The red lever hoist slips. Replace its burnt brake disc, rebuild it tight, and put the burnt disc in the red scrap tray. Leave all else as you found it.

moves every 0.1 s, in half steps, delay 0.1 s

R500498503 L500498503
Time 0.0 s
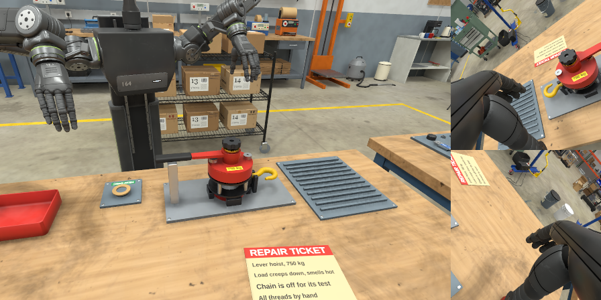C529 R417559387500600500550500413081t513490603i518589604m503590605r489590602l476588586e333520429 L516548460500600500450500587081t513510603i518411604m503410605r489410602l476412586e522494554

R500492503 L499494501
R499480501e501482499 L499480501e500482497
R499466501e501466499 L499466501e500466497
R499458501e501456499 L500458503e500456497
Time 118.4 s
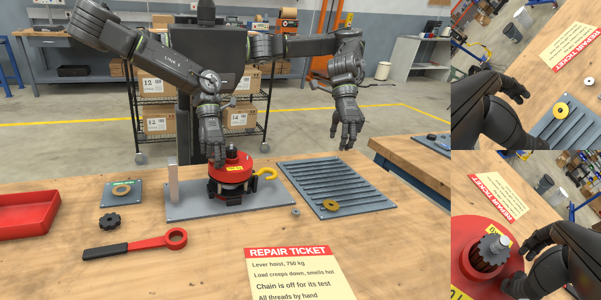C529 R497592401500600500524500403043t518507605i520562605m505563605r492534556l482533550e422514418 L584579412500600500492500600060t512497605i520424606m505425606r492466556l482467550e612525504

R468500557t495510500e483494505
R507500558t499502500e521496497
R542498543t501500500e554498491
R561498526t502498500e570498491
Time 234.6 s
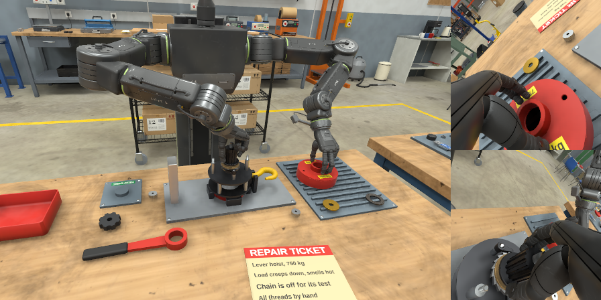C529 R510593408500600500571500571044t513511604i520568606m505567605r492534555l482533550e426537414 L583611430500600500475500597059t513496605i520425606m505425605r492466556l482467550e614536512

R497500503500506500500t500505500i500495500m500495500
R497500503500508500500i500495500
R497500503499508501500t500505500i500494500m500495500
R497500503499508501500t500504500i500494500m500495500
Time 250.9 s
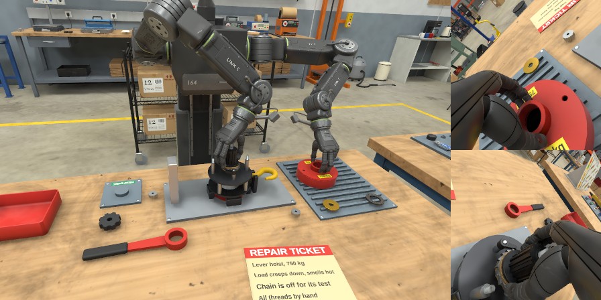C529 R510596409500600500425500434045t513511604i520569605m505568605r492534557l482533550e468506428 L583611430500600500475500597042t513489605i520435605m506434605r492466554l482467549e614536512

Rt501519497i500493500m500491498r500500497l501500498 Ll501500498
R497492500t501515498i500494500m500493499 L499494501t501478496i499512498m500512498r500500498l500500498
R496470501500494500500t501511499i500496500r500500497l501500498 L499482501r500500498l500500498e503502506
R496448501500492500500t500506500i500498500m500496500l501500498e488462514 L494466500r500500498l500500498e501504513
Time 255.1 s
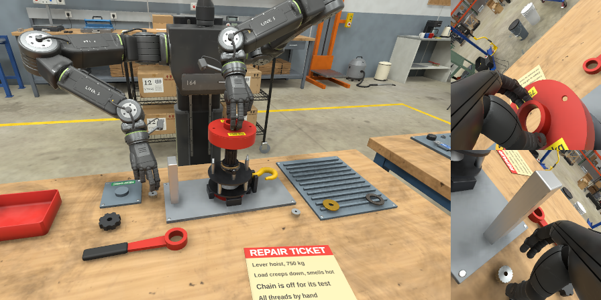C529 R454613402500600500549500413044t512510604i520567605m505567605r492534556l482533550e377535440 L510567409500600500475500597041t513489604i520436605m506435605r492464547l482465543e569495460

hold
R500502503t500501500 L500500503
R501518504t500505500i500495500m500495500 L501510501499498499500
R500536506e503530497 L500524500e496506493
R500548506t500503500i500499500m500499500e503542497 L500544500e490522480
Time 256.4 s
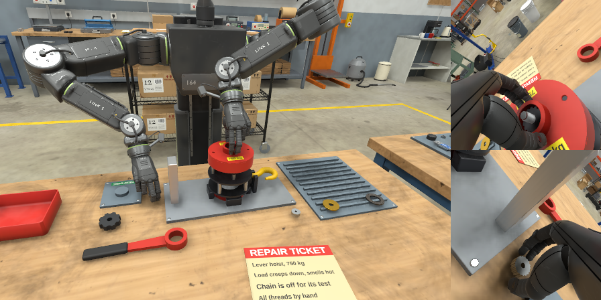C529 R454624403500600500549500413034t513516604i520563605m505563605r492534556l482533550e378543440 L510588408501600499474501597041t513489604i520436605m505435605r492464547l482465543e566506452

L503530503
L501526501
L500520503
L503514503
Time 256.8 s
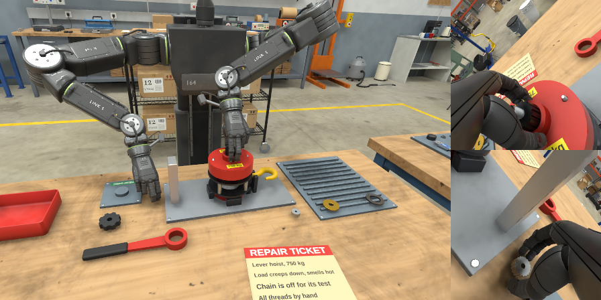C529 R454624403500600500549500413034t513516604i520563605m505563605r492534555l482533550e378543440 L510592408501600499474501597041t513489604i520436605m505435605r492464547l482465543e566509451

hold
hold
hold
Rt500504500i500495500m500495500 Lt501489499i499506499m500506499
Lt500501500i500501500m500501500
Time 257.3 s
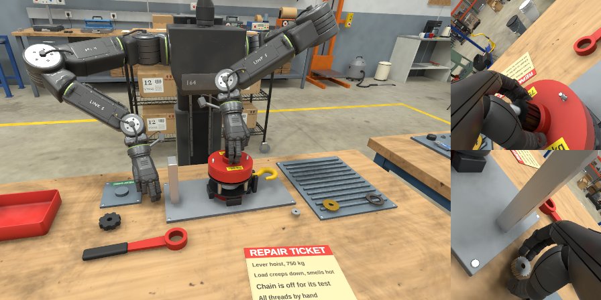C529 R454624403500600500549500413034t513516604i520563605m505562605r492534555l482533550e378543440 L510593408501600499474501597041t513489604i520436605m505435605r492464547l482465543e566510450

Rt500504500i500495500m500494500 Li500499500m500499500
Rt500503500i500495500m500494500 L500500503t500501500i500498500m500498500
Rt500503500i500495500m500494500 Lt500501500i500498500m500498500
Rt500503501i500495500m500494500 Lt500502500i500497500m500497500
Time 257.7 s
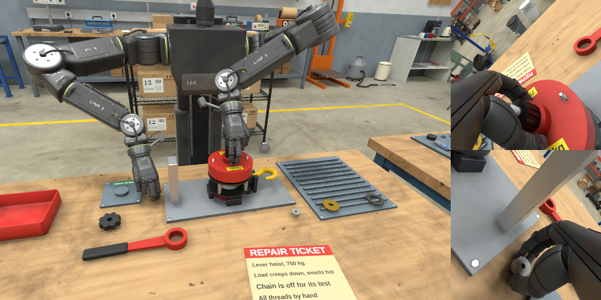C529 R454624403500600500549500413022t513520604i520556605m505555606r492534555l482533550e378543440 L510593408501600499474501597046t513492604i520434605m505433605r492464547l482465543e566510450

Rt500499500i500495500m500500499 Lt500507500i500491500m500492500r500502502l500501503
Rt500503499i500498499m500497498 Lt500506500r500501502
Rt501512497i499495498m500494497r500500498l500500498 Lt500504500r500502505l501501505
Rt502520494i499493497m500491496l501500498 Lm500498500r500500504
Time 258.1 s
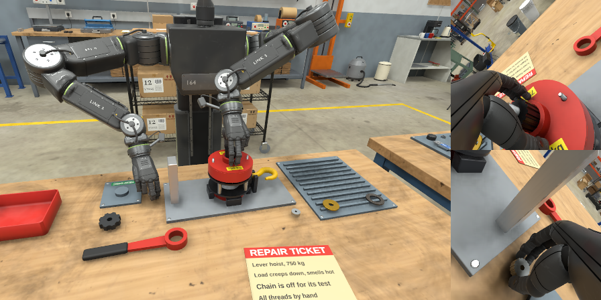C529 R454624403500600500549500413021t513520604i520553605m505553605r492534555l482533550e378543440 L510593408501600499474501597059t513497604i520425605m505426605r492465549l481466545e566510450

R501482501t501516496i499494498m500493498r500500497 L503490503500502500500t500499500r500501503l500500502
R501452501m499492498l501500498 L503474503500506500500t500499500r500500502l500500501e504480510
R501418501t501515496i498493498r500500498 L503458503500508500500l500500501e508470517
R500390503t501516496m499492497r500500498l500500498 L501446504r500500502e508464520
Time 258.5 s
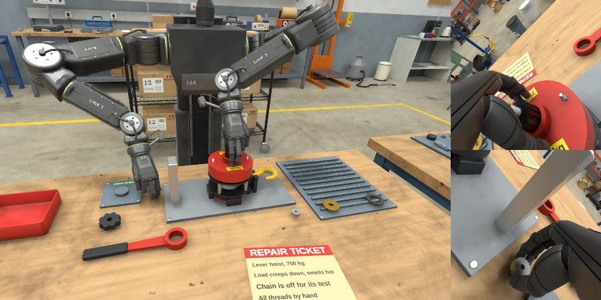C529 R454620403500600500549500413018t513522604i520553605m505553606r492534552l483533548e376541441 L510591408501600499476501597060t513497604i520425605m505425605r492466553l482466548e566507452

R504374504t501517495i499492498m500491496r500500498l500500498 L506440500l500500501
R510362502500498500500t501519494i499491497r500500498 L517436495
R522368504501496501500t501520493i499490496m500490495r500500498l500501498 L539456486r500500501
R542384505501492501500r500501498e513452485 L562490476l500501501
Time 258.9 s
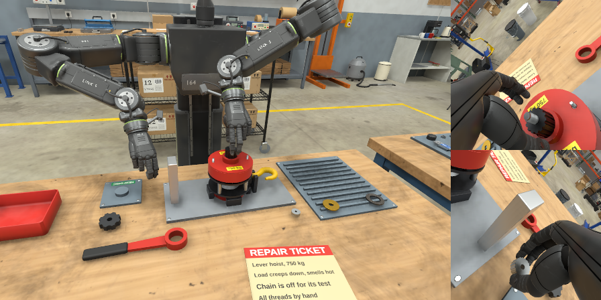C529 R454600403500600499549499413018t513522604i520553605m505552606r492533550l482533546e373534445 L511581408501600499478501597060t513497604i520425605m505425605r492466555l482466549e570502456

R559414506501490501500i498491497l500501498 L582530468
R573448506500488500500r500501499 L595556462e552538512
R589476506500484500500 L601570459500498500500e553550511
R611492509500480500500 L601576459e559570511
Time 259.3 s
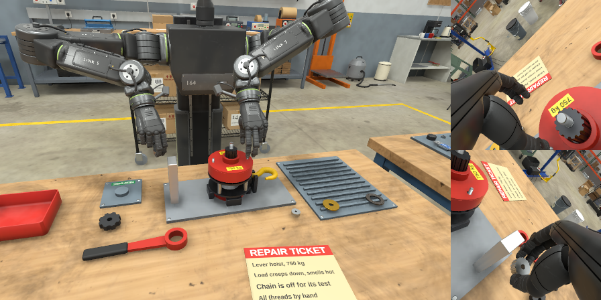C529 R464586404500600500554500416018t513522604i520553605m505553605r492534548l482534543e380527438 L524586402501600500478500597060t513497604i520425605m505425605r492466555l482467550e578507459

R630500512500478500500i499490497r499501499l500501499 L598582462e563592513
R642502514500476500500 L601584462499498501500e560598516
R635504512499478499500 L601584462499496501500
R616504511499480499500 L598582462e540582517
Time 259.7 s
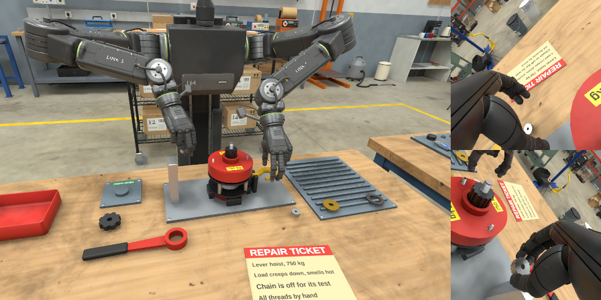C529 R484586405499600500564501423018t513523604i521553605m505553605r491535547l482535543e399524424 L540599395500600500477500597060t513497604i520425605m505425605r492466555l482467550e588521461

R580504508500486497500 L586574467e529576514
R544502506 L572562472
L550544481
hold
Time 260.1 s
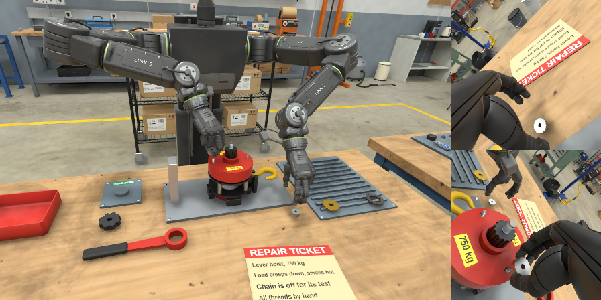C529 R498587406500600500570500428018t513523604i521553605m505553605r491535547l482535543e408524420 L555611389500600500476500597060t513497604i520425605m505425605r492466555l482467550e592531463

L509508498
hold
hold
hold
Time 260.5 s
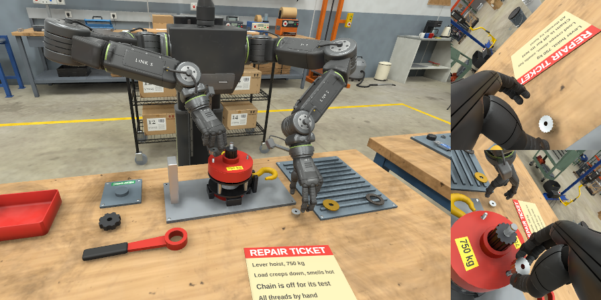C529 R498587406500600500570500428018t513523604i521553605m505553605r491535547l482535543e408524420 L557613388500600500476500597060t513497604i520425605m505425605r492466555l482467550e593532463

hold
R497500503 L497498503
R496500501 L496498501
hold
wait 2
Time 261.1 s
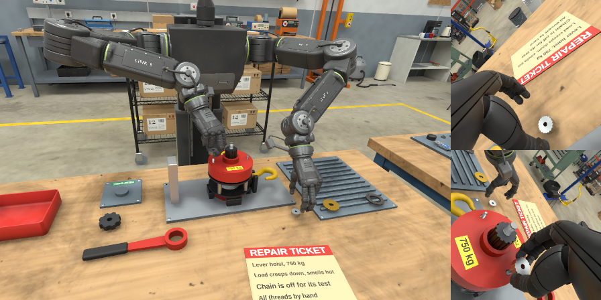C529 R497587406500600500570500428018t513523604i521553605m505553605r491535547l482535543e407524420 L556613388500600500475500597060t513497604i520425605m505425605r492466555l482467550e592533463

hold
R500506503497500500500 L500518503t500494500i500506500m500506500
R501514501t502520494r500501499 L500536503t500488500i500512500m500511500
R501520501 L500550503t500492500i500508500m500509500
R501520501 L499550501t500494500i500502500m500502500l501500499
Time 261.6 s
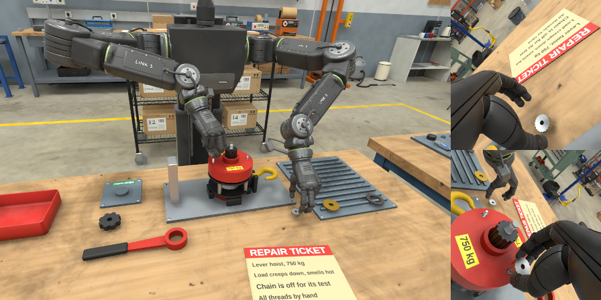C529 R498589406500600499570499428018t513522604i521553605m505553605r491536547l482535542e408525420 L557618388500600500475500597042t513488604i520434605m505434605r492466555l482467550e592536463

R500520503 L499540501t499500500i500502500m500502500l501500500
R500516503497504500500 L499528501500500500500t500497500i500504500m500503500
R500512503499526501500 L500516503i500502500m500502500
R500506503499554501500e540508485 Lt501488498i499505499m500506498r500500498l500500499
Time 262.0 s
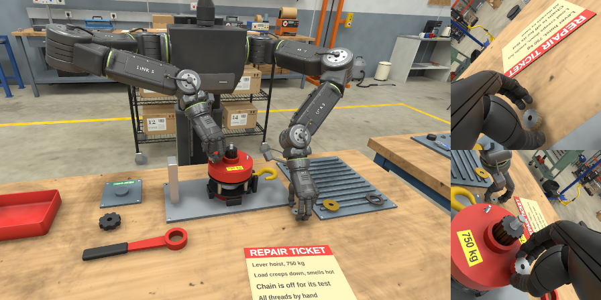C529 R498592405500600498565499424018t513523604i521553605m505553605r491536547l482535542e409528419 L556624388500600500476500597037t513485604i520436605m505436605r492466555l482467550e591539462

R500500503500578500500e562492482 Lt500499500i500501500m500501500r500501500l500499500
R500500503500586500500e579472482 Lt500493499i500505499m500504499r500500499l500500499
R500500503499564499500e566468489 Lt500504501i500499501m500499501r500500501l500500501
R500498503499536501500
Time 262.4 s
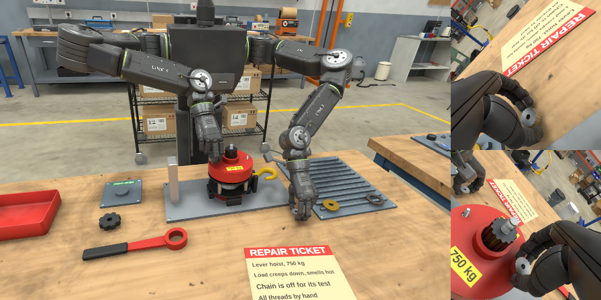C529 R498593405500600499528499404017t512523604i521552605m505553605r491536547l482535542e419525416 L557624388500600500476500597030t513481604i520439605m505439605r492466555l482467550e591540462

R500498503499514501500t504520493i497490496
hold
hold
hold
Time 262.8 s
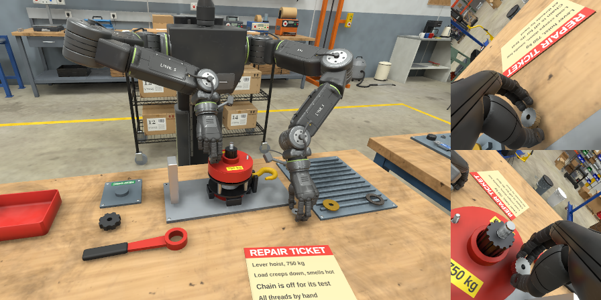C529 R498592405499600499525499403018t513523604i519553605m505553605r491536547l482535542e422523416 L556624388500600500476500597034t513484605i520437606m505438605r492466555l482467550e591540462

hold
R497500503t503515496i499492498m500492497
Rt501505499i500497499m500497499
Rt500499500i500501500m500501500
R500500503t500499500i500501500m500501500
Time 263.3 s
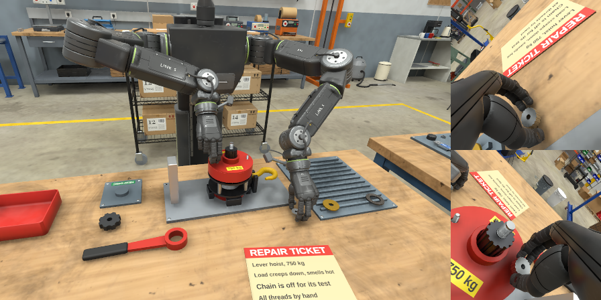C529 R498592405499600498525499403020t513522604i520554605m505554606r491536547l482535542e421523416 L557624388500600500476500597034t513484605i520437606m505438605r492466555l482467550e591540462

Rt500498500i499502500m500502500
Rt500498500i499502500m500502500
Rt500495500i500506500m500507500r500499501l500500501
Rt500495500i501506500m500508500l501498502
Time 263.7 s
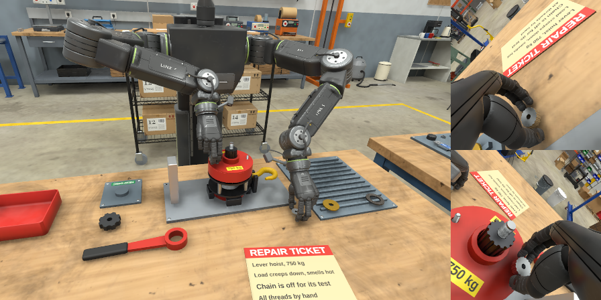C529 R498593406499600499525499403028t513518604i519559605m505559606r491535547l482535543e422523416 L557624388500600500476500597034t513484605i520437606m505438605r492466555l482467550e591540462

Rt500497500m500505500r500500504l500499503
Rr500499503l500499505
R496498498i500501500r500499506l500499505
R482500481501500499500l500500503e484482506
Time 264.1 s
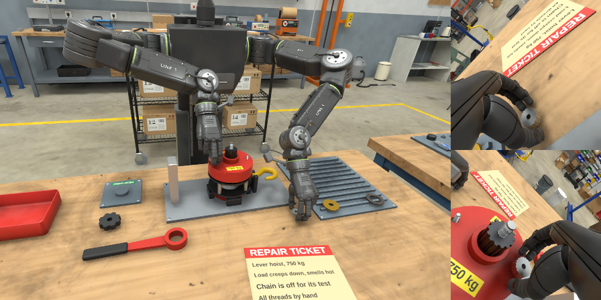C529 R498593406499600499525499403034t513516604i520562605m505563606r492534551l482533547e421523416 L557624388500600500476500597034t513484605i520437606m505438605r492466555l482467550e591540462

R473500465503500497500r500499504e474476510
R490500468r500500502l501500501e491480505
R521498484e523488498
R547498504e554486494 Le493494495
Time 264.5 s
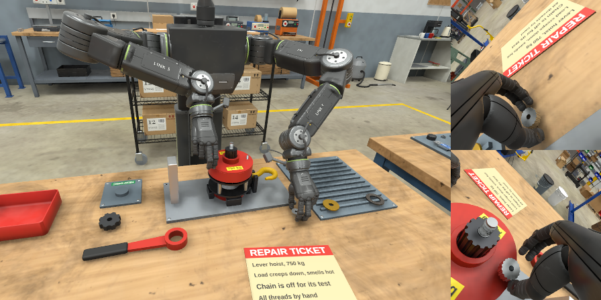C529 R496593401500600500525500403037t510513604i520562605m505563606r492534555l482533549e420520417 L556624388500600500476500597034t513484605i520437606m505438605r492466555l482467550e591540462

R554498521e567476496
R537498547t508507501l500500501e554470500
R510498567t511510501e535460506
R472498558t505506500e498466510
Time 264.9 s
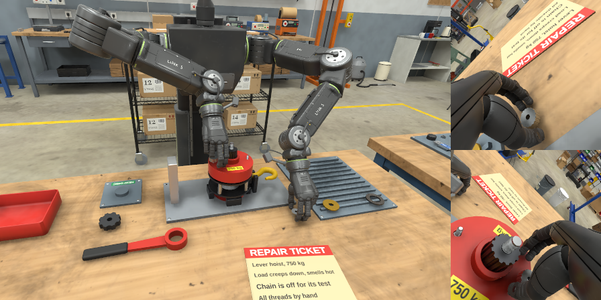C529 R502593408500600500525500403033t514517605i520563605m505563606r492534555l482533550e429516417 L557624388500600500476500597034t513484605i520437606m505438605r492466555l482467550e590539461

R443498533t500501500e467476511
R433500504t498498500e441490510
R433500483t498498500m498491498e437498511
R459502458m498488498e457502506
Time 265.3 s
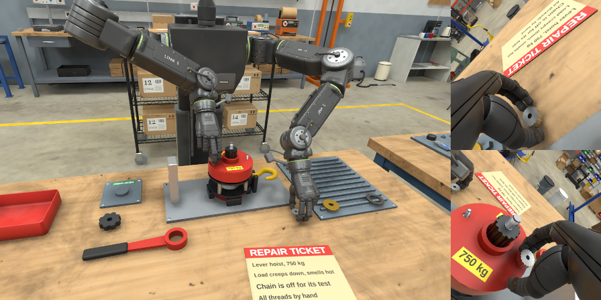C529 R494593409500600499525499403039t513517605i522571606m506566606r492534555l482533550e422513419 L557624388500600500476500597034t513484605i520437606m505438605r492466555l482467550e591539461

R494500440i498490500m499495499e490504501
R532498449m500499500
R554500473i500499500m500502500
R559498500500500500500
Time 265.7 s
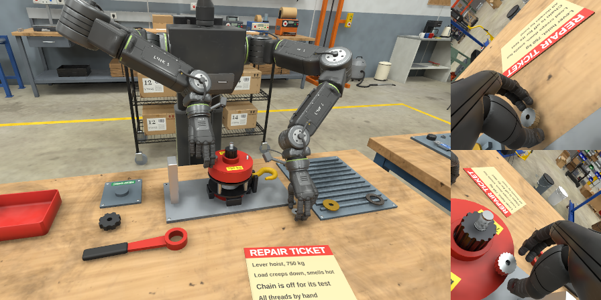C529 R496593401500600500525500403034t510515605i520561606m505561605r492534555l482533550e423513418 L556624388500600500476500597034t513484605i520437606m505438605r492466555l482467550e590539461

R554498521
R533498548t510505500i500501500e543498496
R510500567t512509500
R475500558
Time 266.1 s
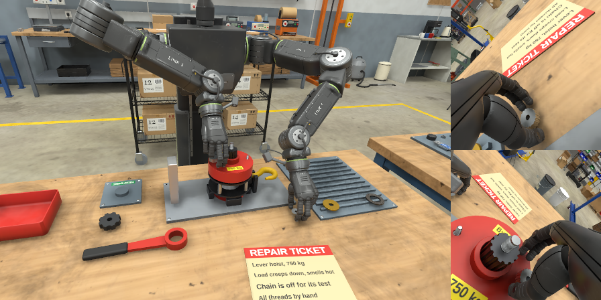C529 R502593407500600500525500403035t513515604i520562606m505563605r492534555l482533550e430513418 L557624388500600500476500597034t513484605i520437606m505438605r492466555l482467550e590539461

R448498532t500501500
R432498502
R431500484m499491499e434498511
R458500460t499499500m499488498e461498508
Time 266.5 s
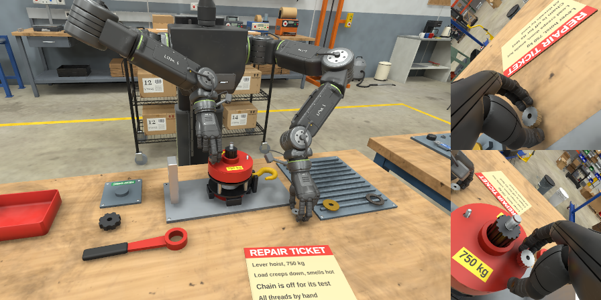C529 R494593409501600500525500403039t513517604i522571606m505566606r492534555l482533550e422513419 L557624388500600500475500597034t513484605i520437606m505438605r492466555l482467550e591539461

R494500440i497490499m500495499
R532500449i499494499m500499500
R554500470i500499499m500502500
R559500500i500501500
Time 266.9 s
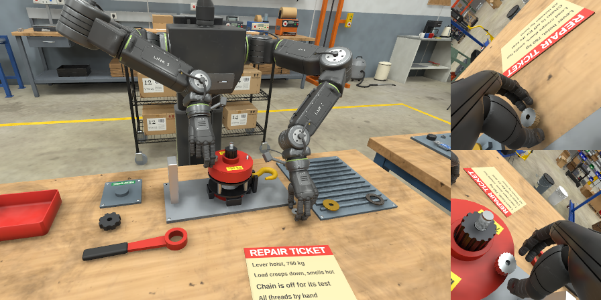C529 R496593401500600501525501403034t511514604i520561605m505561605r492534555l482533550e423513418 L556624388500600500476500597034t513484605i520437606m505438605r492466555l482467550e590539461

R554498521m500501500
R534498550t509505501e543496496
R508498566t511509501e523492501
R473498557t505506500
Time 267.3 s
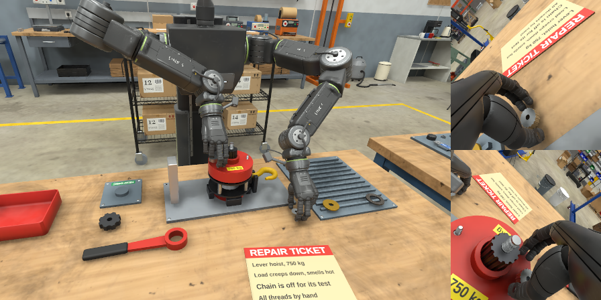C529 R502593407500600500525500403035t513515605i520563605m505562605r492534555l482533550e430513418 L557624388500600500476500597034t513484605i520437606m505438605r492466555l482467550e590539461

R448498532t500501500
R433500504
R433500483m498492499
R458502460m498488499e460500507
